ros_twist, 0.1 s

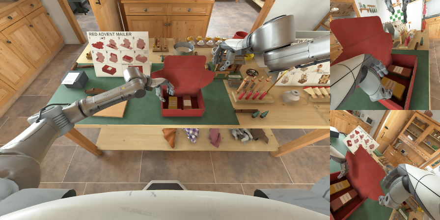R 634 -247 1069, 13 6 -99, 92 36 14, 30, tips 15 28 134, 25 74 136, 6 74 136, -12 75 132. L 614 -15 877, -15 -35 -92, -73 67 -14, 45, tips 14 -20 134, 25 -81 135, 7 -82 135, -12 -82 131. Base. Head 0 54. Camera 128 -1 1427, 58 0 -82, 0 -100 0

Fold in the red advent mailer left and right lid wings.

right_twist: {linear: {x: 0.062, y: 0.032, z: 0.070}, angular: {x: 0.03, y: -0.02, z: -0.44}}
right_gripper: {position: 0.030}
right_thumb: {thumb_x: 0.000, thumb_y: 0.000, thumb_z: 0.000}
right_index: {index_x: 0.000, index_y: 0.000, index_z: 0.000}
right_middle: {middle_x: 0.000, middle_y: 0.000, middle_z: 0.000}
right_ring: {ring_x: 0.000, ring_y: 0.000, ring_z: 0.000}
left_twist: {linear: {x: -0.011, y: 0.028, z: 0.008}, angular: {x: -0.21, y: 0.27, z: 0.63}}
left_gripper: {position: 0.046}
left_thumb: {thumb_x: 0.000, thumb_y: 0.000, thumb_z: 0.000}
left_index: {index_x: 0.000, index_y: 0.000, index_z: 0.000}
left_middle: {middle_x: 0.000, middle_y: 0.000, middle_z: 0.000}
left_ring: {ring_x: 0.000, ring_y: 0.000, ring_z: 0.000}
cmd_vel: {linear: {x: 0.000, y: 0.000}, angular: {z: 0.00}}
head: {pan: 0.00, tilt: 0.00}
